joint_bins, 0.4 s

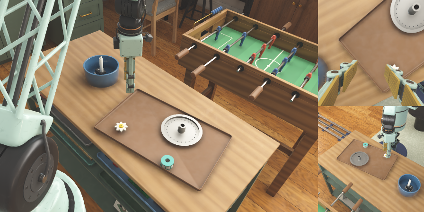R joints -27 41 120 2 19 63, 614 307 191, 1 1 -100, -60 -80 -1, 74. Torso joints 227. Camera -12 -365 932, 57 45 -69, 68 -73 8

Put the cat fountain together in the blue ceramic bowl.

151 126 155 128 104 65 107 128
